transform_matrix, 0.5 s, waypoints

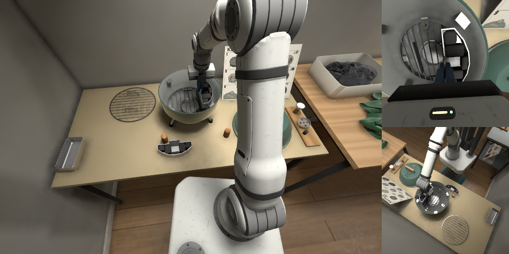R 578 146 938, 0 0 -100, 18 -98 0, 3. Camera -6 154 1490, 54 3 -84, 6 -100 0
matrix: 0.983 0.185 0.003 0.578 0.185 -0.983 -0.004 0.146 0.002 0.004 -1.000 0.938; gripper: 0.003

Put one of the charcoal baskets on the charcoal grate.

matrix: 0.983 0.185 0.002 0.578 0.185 -0.983 0.002 0.146 0.002 -0.001 -1.000 0.902; gripper: 0.000
